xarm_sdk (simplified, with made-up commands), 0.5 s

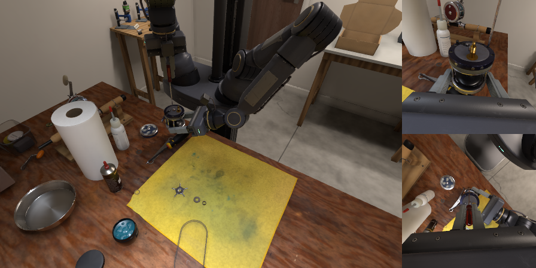R 392 69 248, 0 0 -100, -77 64 0, 11. L 412 99 73, 30 -89 -34, -95 -32 0, 69. Base. Camera 863 514 594, -60 -41 -69, -56 83 0
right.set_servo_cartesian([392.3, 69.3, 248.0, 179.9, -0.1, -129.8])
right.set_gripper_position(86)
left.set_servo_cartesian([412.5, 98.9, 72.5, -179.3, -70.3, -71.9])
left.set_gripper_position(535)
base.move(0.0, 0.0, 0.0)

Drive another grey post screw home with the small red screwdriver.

right.set_servo_cartesian([395.8, 68.7, 247.8, 180.2, 0.0, -61.5])
right.set_gripper_position(0)
left.set_servo_cartesian([412.3, 99.1, 73.2, -179.3, -70.4, -71.9])
left.set_gripper_position(459)
